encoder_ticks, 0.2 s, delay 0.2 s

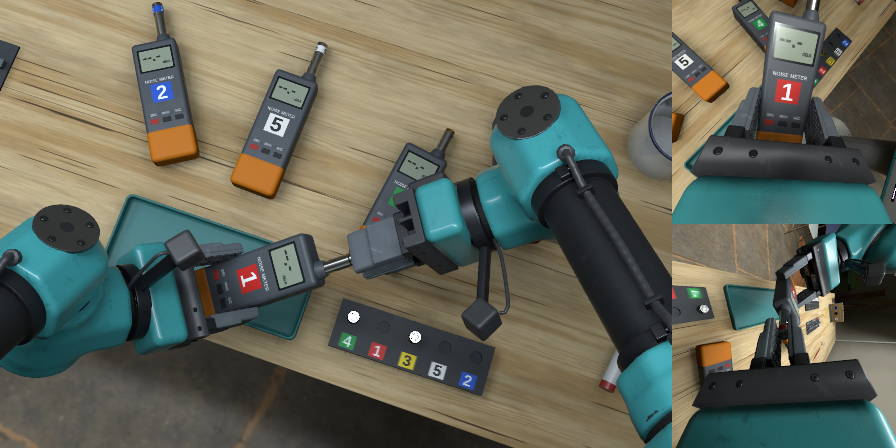R joints -11 46 77 47 79 168, 623 -4 175, -35 85 -40, 7 45 89, 12. L joints -2 29 107 57 36 -116, 584 126 128, 30 -75 -59, -93 -37 -1, 55. Camera 491 11 920, 21 2 -98, 11 -99 0
1925,2577,2923,2579,2950,3957,12,2028,2383,3270,2696,2457,733,55

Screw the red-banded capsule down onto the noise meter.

1924,2575,2924,2574,2947,3960,27,2028,2382,3270,2696,2456,734,45
